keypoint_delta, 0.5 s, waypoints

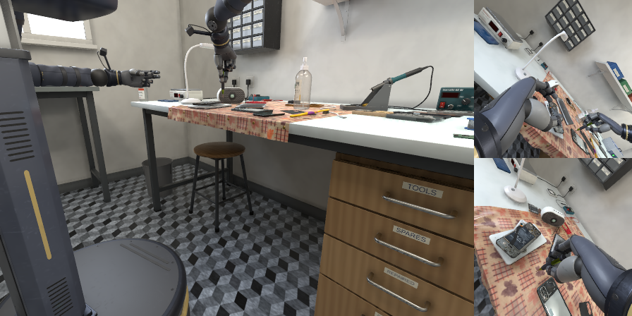R -57 -23 1003, 3 99 11, 17 -11 98, 4, tips 15 37 124, 24 56 126, 6 56 125, -10 41 57, -22 42 51. L -362 -46 1105, 97 0 -24, -24 0 -97, 35, tips 15 -22 124, 24 -72 125, 6 -72 125, -10 -40 66, -22 -39 59. Base. Camera 856, 0 29 96, 100 0 0

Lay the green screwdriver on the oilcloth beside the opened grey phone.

R456459522501499504499500495t501511496i498493497m500495497r501499501l500500500 L590506478502500505500500497t500499500i500500500m500500500r500500500l500500499 B500500500
